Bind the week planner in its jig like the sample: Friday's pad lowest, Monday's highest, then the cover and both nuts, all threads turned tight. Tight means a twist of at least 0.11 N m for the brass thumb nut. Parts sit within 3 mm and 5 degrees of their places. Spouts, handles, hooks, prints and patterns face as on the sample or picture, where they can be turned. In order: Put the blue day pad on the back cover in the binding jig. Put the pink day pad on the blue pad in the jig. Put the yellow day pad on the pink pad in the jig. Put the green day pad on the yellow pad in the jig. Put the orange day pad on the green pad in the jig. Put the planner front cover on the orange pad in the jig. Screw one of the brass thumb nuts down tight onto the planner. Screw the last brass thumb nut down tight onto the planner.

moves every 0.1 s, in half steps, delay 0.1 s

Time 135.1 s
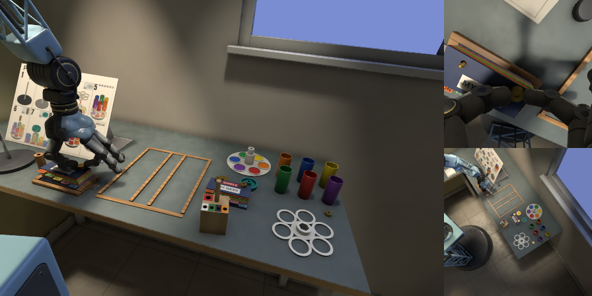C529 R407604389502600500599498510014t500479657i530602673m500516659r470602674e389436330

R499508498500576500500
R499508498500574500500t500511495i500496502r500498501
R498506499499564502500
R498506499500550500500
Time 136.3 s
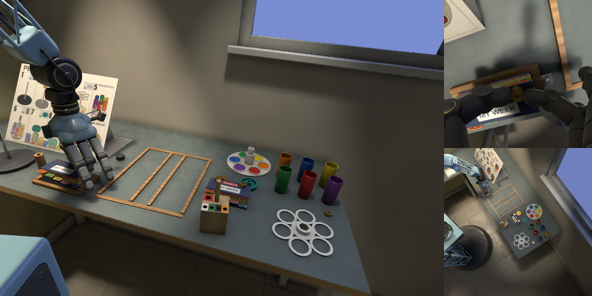C529 R407604388501600499582498443016t500479657i530594677m500518660r470598676e380440327

R502476499t500499500m500500499
R511458499t500497500m500502500
R524446503t500493500i500513493m500507500r500511494e505470476
R552458507501498498500t500494501i500519490m500507501r500516490e521476494
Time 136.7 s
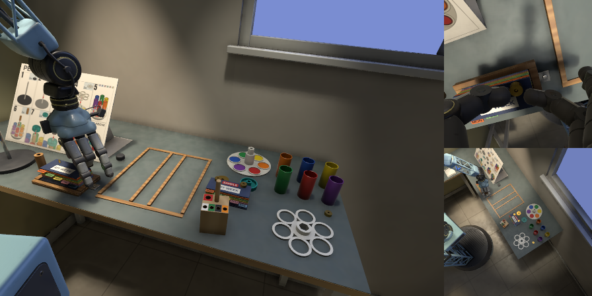C529 R409597388501600499582499443019t500477657i530595677m500519659r470598676e381435323

R579478507i500523486r500516490e539482516
R602492509m500503500r500514490e555488531
R610496510502498501500i500508494m500502500r500512490e560492537
R610500508502498499500i500506495r500509492e564496538
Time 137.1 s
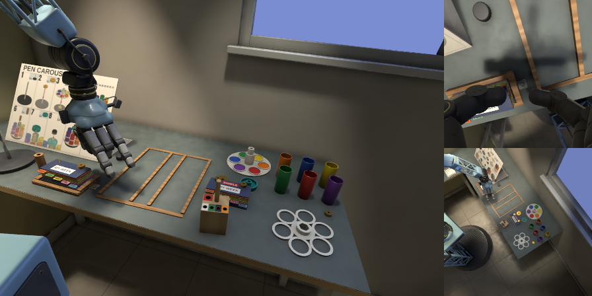C529 R426593390502600500582498443030t500472657i530618663m500525660r470617664e391432329

R611500506501498498500i500505496r500506495e565496536
R612500504501498498500i500505496e568498532
R612498504502498499500e568498531
R610500501502498499500
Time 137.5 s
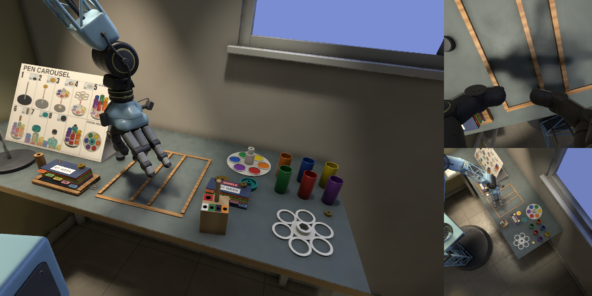C529 R450593391502600501584499445031t500472657i530623659m500526660r470625657e406431336

R611500499501498498500
R611500497501498498500i500501499
R609498497502496499500
R610500495
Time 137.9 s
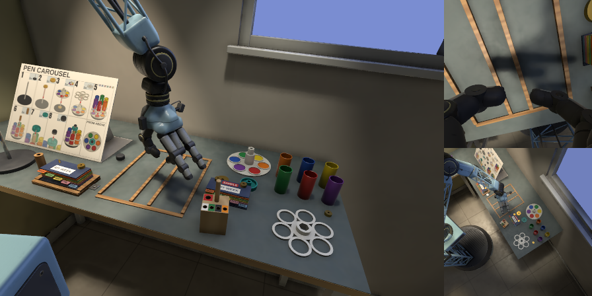C529 R474593391503600502585499447031t500472658i530624657m500526660r470624657e422432342

R611500493501498498500
R611500491501498496500
R610498489
R610498487502498499500e571510513
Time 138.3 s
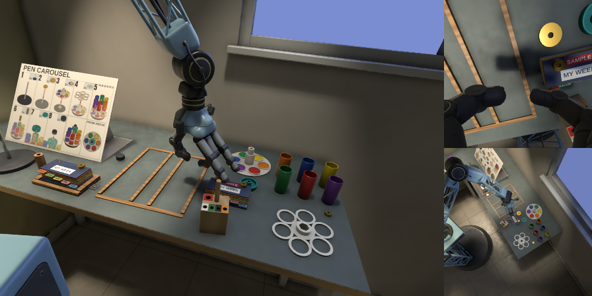C529 R497593390504600503586498448031t500472658i530625657m500526660r470624657e438433345

R610500487
R610500487502498499500
R610500482
R610500480502498499500
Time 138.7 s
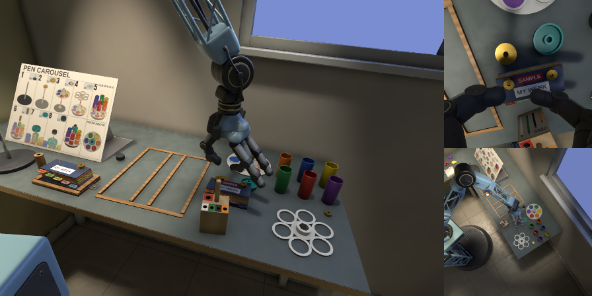C529 R524593386504600504586499450031t500472658i530625657m500526660r470624657e455435347

R608500480
R608500480501498498500
R607498477501496496500
R607498475e571518494
